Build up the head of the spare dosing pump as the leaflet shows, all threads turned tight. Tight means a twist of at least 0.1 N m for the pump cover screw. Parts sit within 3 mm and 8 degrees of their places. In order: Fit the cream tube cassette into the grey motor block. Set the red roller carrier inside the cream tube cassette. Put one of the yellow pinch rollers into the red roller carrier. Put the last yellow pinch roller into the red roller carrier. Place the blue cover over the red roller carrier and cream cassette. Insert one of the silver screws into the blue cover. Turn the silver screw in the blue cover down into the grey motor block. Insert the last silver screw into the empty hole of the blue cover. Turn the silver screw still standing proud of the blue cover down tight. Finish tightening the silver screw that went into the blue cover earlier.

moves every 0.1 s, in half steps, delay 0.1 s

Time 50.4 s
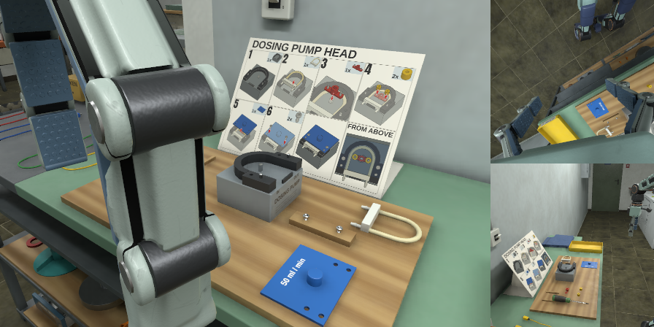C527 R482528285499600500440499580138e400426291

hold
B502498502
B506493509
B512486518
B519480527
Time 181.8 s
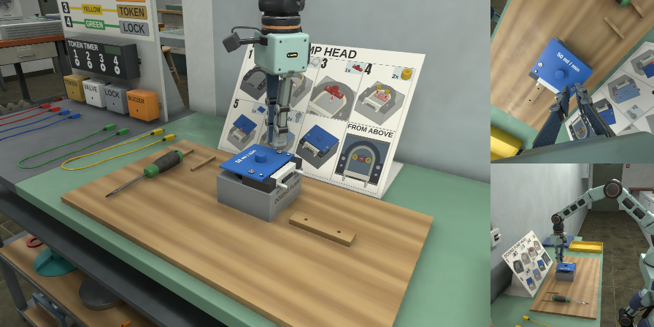C527 R513566405500600500466500594015e463452347

R500500500
R500508500
R500520500
R500528500
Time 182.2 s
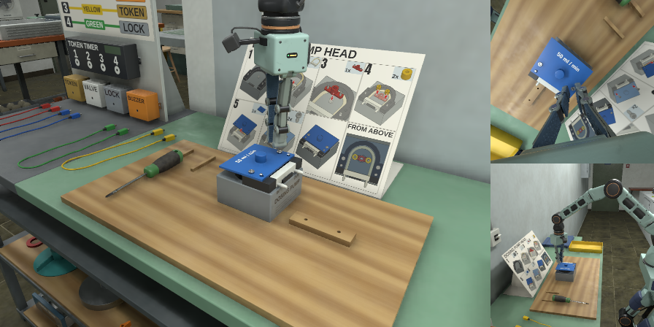C527 R513566405500600500467500594015e463452347

R500524500
R500514500500500500485
R500506500
hold
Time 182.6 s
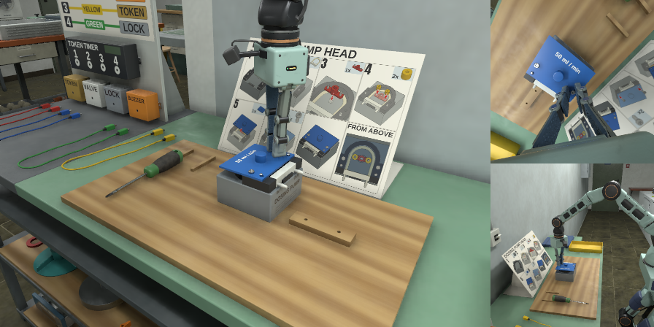C527 R513571405500600500467500594015e464454348

hold
hold
hold
R500502503500524500500
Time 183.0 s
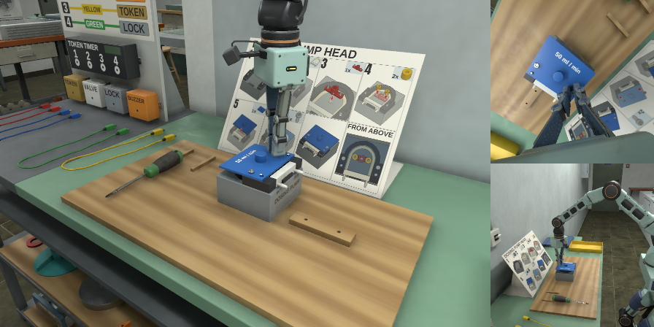C527 R513571405500600500467500594009e464454348

R499502504500566500500
R499502507502596501500
R501502508502608501500
R502502507500608500500
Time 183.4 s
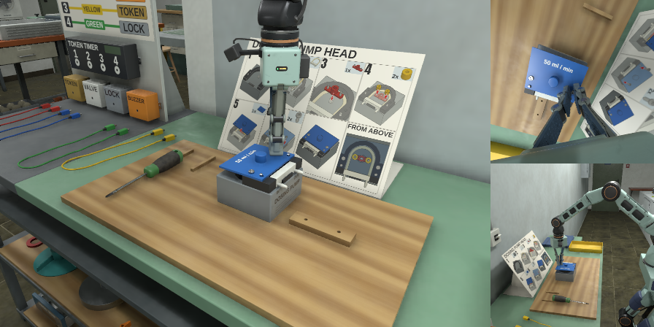C527 R513571406500600500509500600009e461455351

R505502507500608500500
R506502505500606500500
R506502505500608500500
R506502502501608498500
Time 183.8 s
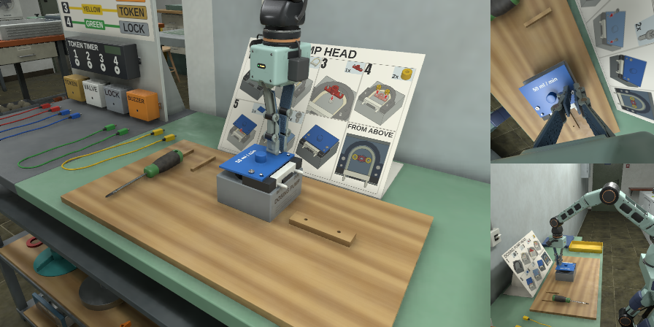C527 R514571407500600500578501562009e457457357

R507502501501608498500
R507502501500584500500
R503502500500540500500
R502502501501510498510
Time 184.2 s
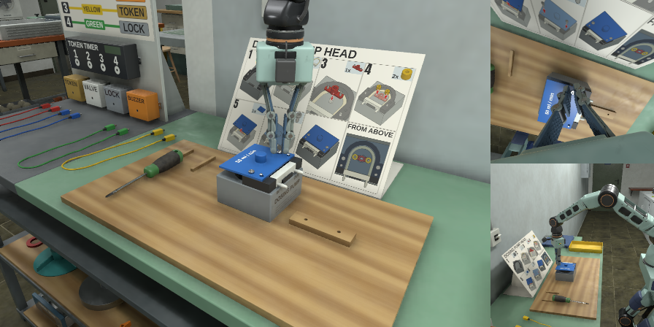C527 R515571408500600500600500493009e453459361

R500502500500500500506
hold
hold
R500502500501474498500
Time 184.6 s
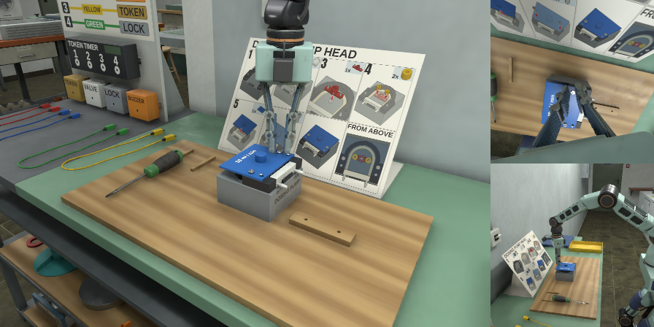C527 R515571408500600500599500488015e453460361

R496500499500432500500
R494498498498402499500
R494498498500392500500
R494498498500392500500
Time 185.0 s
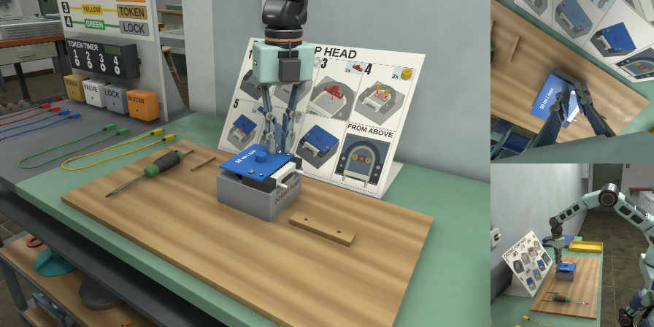C527 R514571407500600500595500531015e455458359

R495500496500394500500
R495500496500394500500e525490471
R498500493500392500500
R499502492500392500500
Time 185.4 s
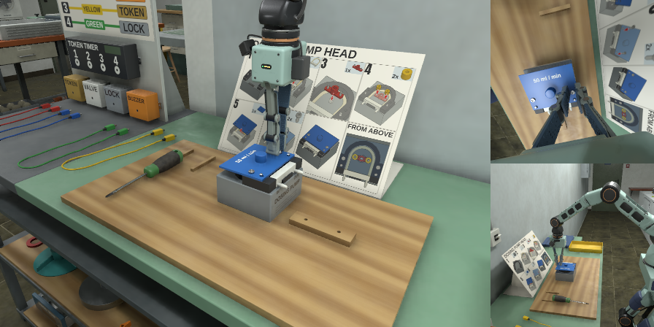C527 R513571407500600500543500590015e459455354

R498504493500394500500
R500502494500416500500
R503502497500462500500
R503502500500490500485
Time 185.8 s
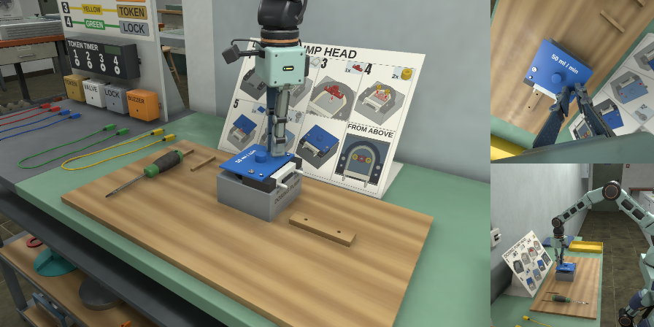C527 R513571405500600500470500595015e464454348

hold
R500502500
R500502500500502500500
hold
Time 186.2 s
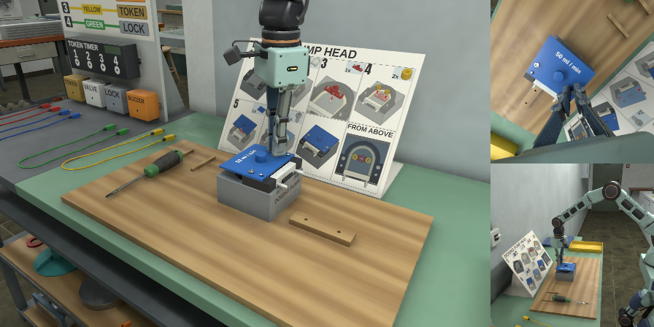C527 R513571405500600500466500594010e464454348

hold
R499502502500524500500
R499502504500568500500
R499502507500598500500
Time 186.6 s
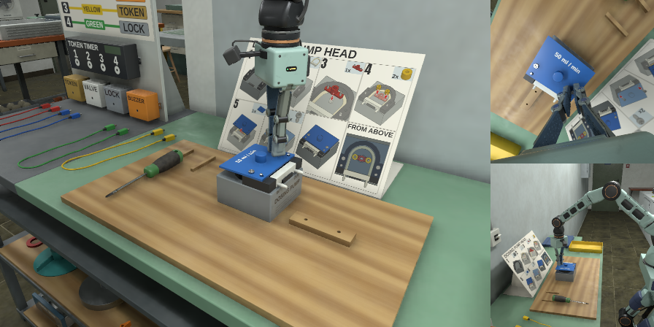C527 R513571405500600500473500596009e464454349

R501502508500608500500
R502502507500606500500
R503502505500606500500
R505502507502608501500
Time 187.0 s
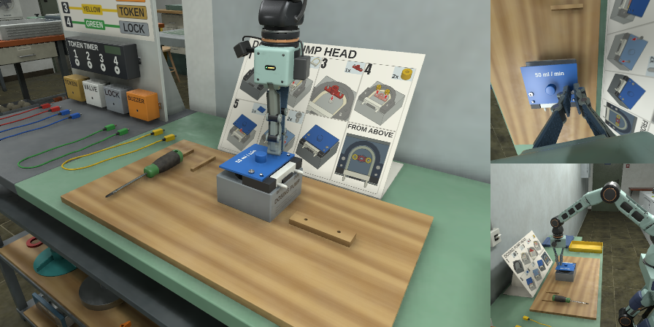C527 R513571407500600500547500588009e459456354

R506502505501606498500
R507502504501608498500
R507502501500608500500
R506502500500582500500
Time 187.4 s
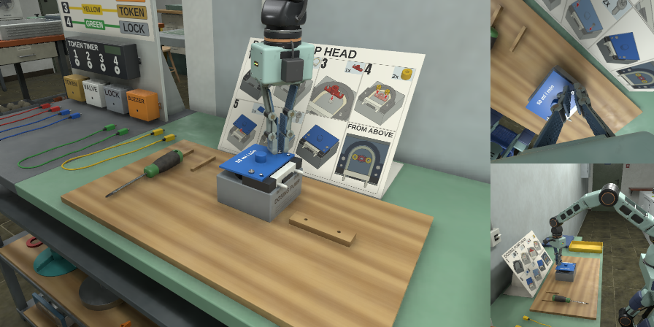C527 R514571408500600500597500526010e454458359

R503502500501540498500
hold
hold
R500502500499500502510
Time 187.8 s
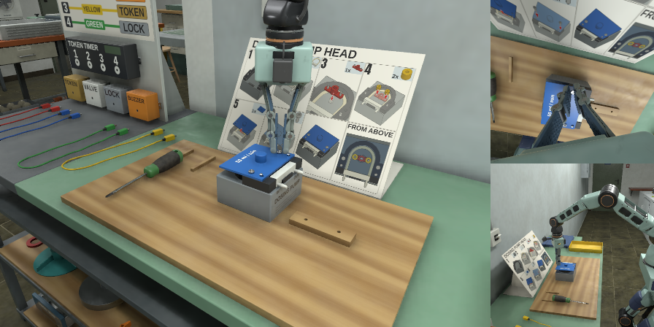C527 R515571408500600500599500489009e452459361

R500502500500500500506
R500502500500500500500
hold
R500500500
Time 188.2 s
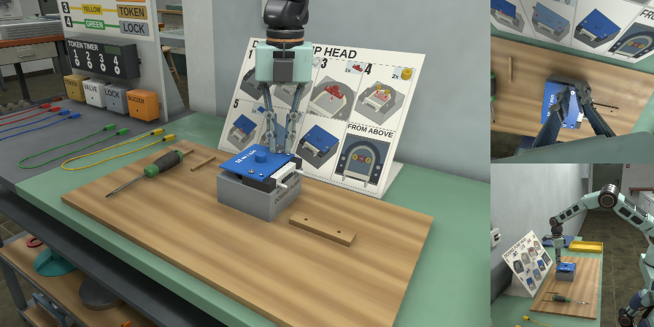C527 R515571408500600500599500488015e453459361

R500486500
R500466500500500500540
R497450497500500500540
R494444495500500500540
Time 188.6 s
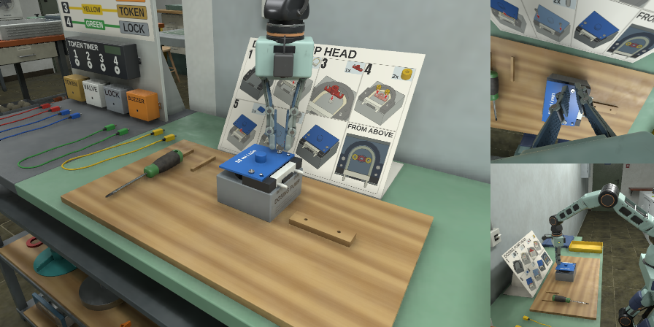C527 R515567408500600500599500488015e452458360

R491444489500500500540
R486444485500500500540
R479448479500500500540
R475448473500500500540
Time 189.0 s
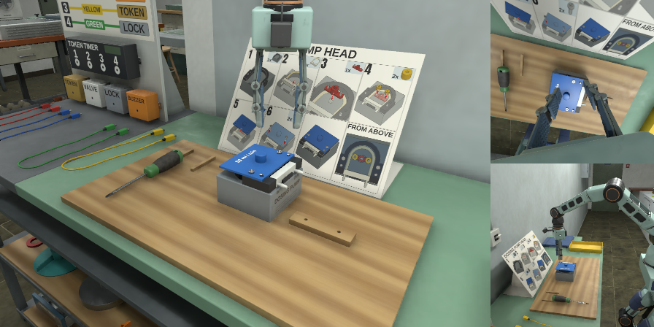C527 R513555405500600500599500488062e448451356

R471446467499500502540
R466446463499500502540
R469456468499500502534
R477466475
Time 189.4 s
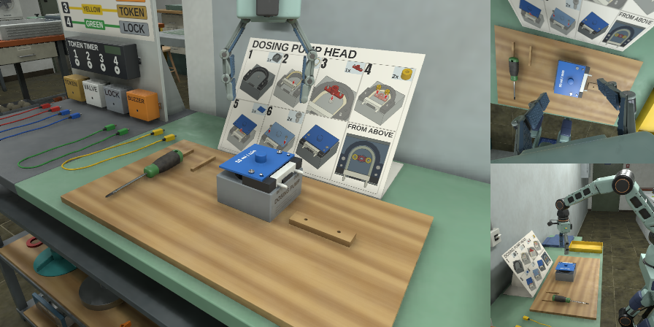C527 R507543398500600501599500488118e441441348

R488482487
hold
hold
R500500500
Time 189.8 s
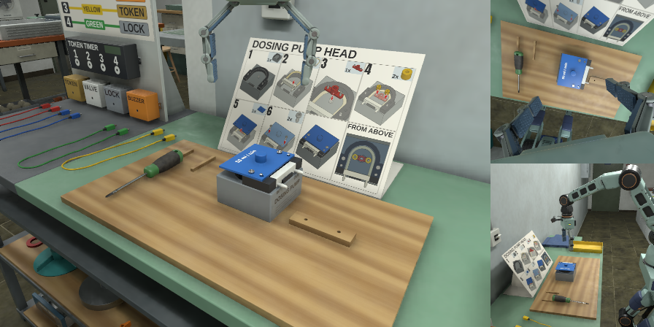C527 R504539395500600500599500488138e439438344

hold
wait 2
R498498499
hold
R500500500
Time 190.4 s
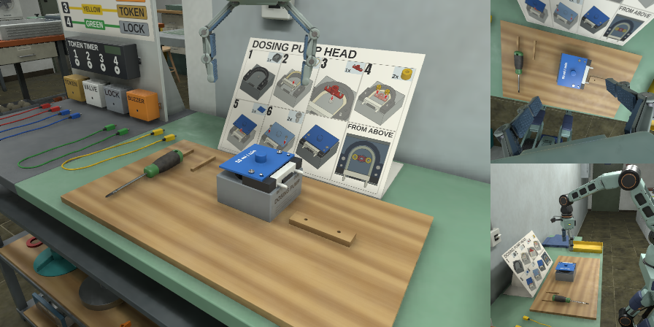C527 R504539395500600500599500488138e439438344

hold
hold
hold
hold
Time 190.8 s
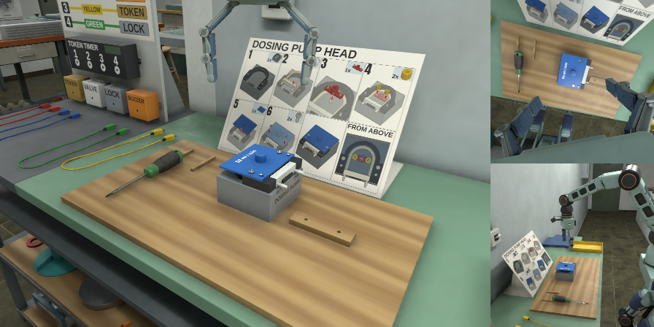C527 R504539395500600500599500488138e439438344

hold
hold
hold
hold
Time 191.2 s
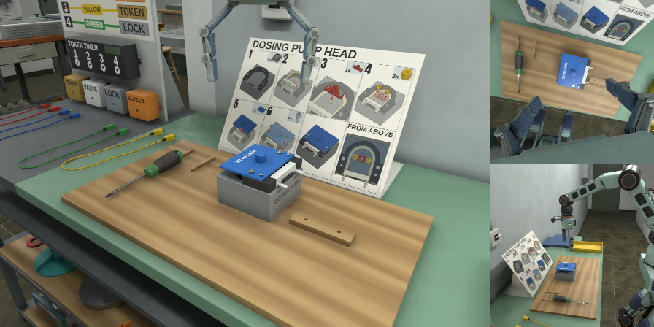C527 R504539395500600500599500488138e439438344

hold
hold
hold
hold
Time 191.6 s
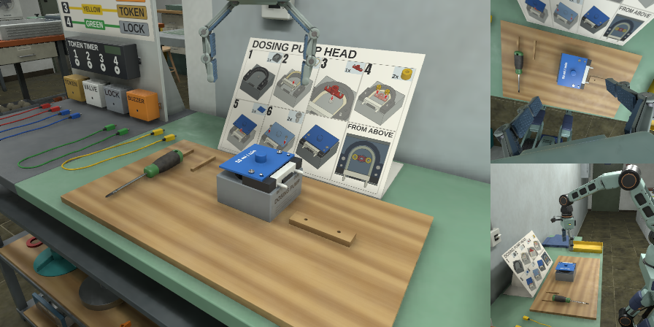C527 R504539395500600500599500488138e439438344

done
